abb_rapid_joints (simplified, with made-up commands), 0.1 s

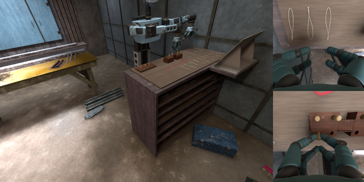R joints 93 -2 -91 86 -87 89 -3, 386 105 972, 0 0 -100, 0 -100 0, 4, tips 19 -9 130, 19 10 132, -19 6 130, -19 -3 130. L joints 86 93 -73 129 -82 99 -54, 343 358 1024, 0 0 -100, 0 -100 0, 34, tips 19 25 109, 19 -25 110, -19 -25 110, -19 25 110. Torso joints 696. Base. Camera 1301 -957 1403, -71 41 -57, 55 83 -8
T_ROB_R: MoveAbsJ [92.7,-2.0,-91.0,85.6,-87.4,89.1,-2.5], v10, fine, tool0;
T_ROB_R: g_MoveTo 3.5;
T_ROB_R: Set_thumb [18.9,-9.3,129.6];
T_ROB_R: Set_index [18.6,10.4,131.6];
T_ROB_R: Set_middle [-18.6,5.8,130.0];
T_ROB_R: Set_ring [-18.6,-3.5,130.0];
T_ROB_L: MoveAbsJ [85.8,93.0,-73.3,128.6,-82.1,99.5,-53.6], v10, fine, tool0;
T_ROB_L: g_MoveTo 34.0;
T_ROB_L: Set_thumb [18.6,25.1,109.4];
T_ROB_L: Set_index [18.6,-25.1,109.6];
T_ROB_L: Set_middle [-18.6,-25.1,109.6];
T_ROB_L: Set_ring [-18.6,25.1,109.6];
Set_torso [695.8];
Set_base [0.0,0.0,0.0];

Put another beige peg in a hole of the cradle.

T_ROB_R: MoveAbsJ [92.0,-2.1,-91.7,85.3,-87.9,88.4,-2.7], v60, fine, tool0;
T_ROB_R: g_MoveTo 0.0;
T_ROB_R: Set_thumb [18.8,17.2,112.8];
T_ROB_R: Set_index [18.6,-31.4,98.7];
T_ROB_R: Set_middle [-18.6,-30.5,100.3];
T_ROB_R: Set_ring [-18.6,32.7,98.6];
T_ROB_L: MoveAbsJ [85.8,92.9,-73.3,128.5,-82.1,99.5,-53.7], v10, fine, tool0;
T_ROB_L: g_MoveTo 34.3;
T_ROB_L: Set_thumb [18.6,25.0,109.5];
T_ROB_L: Set_index [18.6,-25.4,109.7];
T_ROB_L: Set_middle [-18.6,-25.4,109.7];
T_ROB_L: Set_ring [-18.6,25.4,109.7];
Set_base [-0.2,0.0,0.0];
